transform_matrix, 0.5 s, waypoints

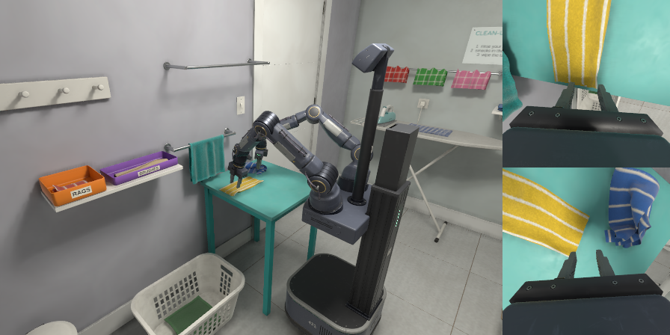R 604 11 102, 15 -8 -98, 50 -85 15, 37. L 573 248 71, 24 0 -97, -97 0 -24, 44. Base. Camera -467 1231 796, 62 -67 -40, -73 -68 1
right matrix: 0.852 0.501 0.152 0.604 0.516 -0.852 -0.084 0.011 0.087 0.150 -0.985 0.102; gripper: 0.037
left matrix: 0.001 -0.970 0.242 0.573 -1.000 -0.001 0.001 0.248 0.000 -0.242 -0.970 0.071; gripper: 0.044
base: 0.000 0.000 0.000

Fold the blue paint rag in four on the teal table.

right matrix: 0.983 0.152 0.106 0.624 0.161 -0.983 -0.086 -0.009 0.091 0.102 -0.991 0.100; gripper: 0.032
left matrix: 0.001 -0.970 0.242 0.573 -1.000 -0.001 0.000 0.248 0.000 -0.242 -0.970 0.071
